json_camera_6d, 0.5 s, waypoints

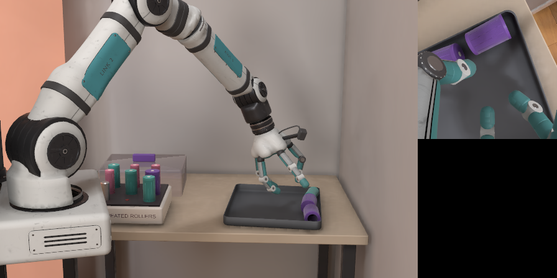R 197 113 1567, 38 90 20, -92 38 3, 51, tips 0 -33 147, 113 -36 129, 20 27 147, -20 27 147, -113 -37 129. Base. Camera 554, 0 -98 -22
{"arm": {"position": [0.197, 0.113, 1.567], "rotation": [0.050, 0.196, -0.979, -0.924, 0.380, 0.029], "gripper": 0.051, "thumb": [0.000, -0.033, 0.147], "index": [0.113, -0.036, 0.129], "middle": [0.020, 0.027, 0.147], "ring": [-0.020, 0.027, 0.147], "little": [-0.113, -0.037, 0.129]}, "base": [0.000, 0.000, 0.000]}

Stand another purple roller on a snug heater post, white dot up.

{"arm": {"position": [0.258, 0.148, 1.553], "rotation": [-0.096, 0.212, -0.973, -0.901, 0.396, 0.176], "gripper": 0.051, "thumb": [0.000, -0.033, 0.147], "index": [0.113, -0.036, 0.129], "middle": [0.020, 0.027, 0.147], "ring": [-0.020, 0.027, 0.147], "little": [-0.113, -0.036, 0.129]}, "base": [0.000, 0.000, 0.000]}
